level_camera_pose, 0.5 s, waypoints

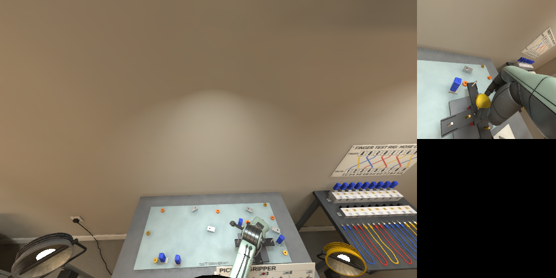R 244 907 355, -1 100 0, 69 1 72, 21, tips 19 28 148, 20 83 150, 8 54 76, -13 51 68. Base. Camera 1069, 0 60 80, 100 0 0
R561727339499600500569501572021t500500500i500500500m500500500r500500500 B500500500

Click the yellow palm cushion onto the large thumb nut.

R566733335500600500570500572007t502519495i503480495r500500501
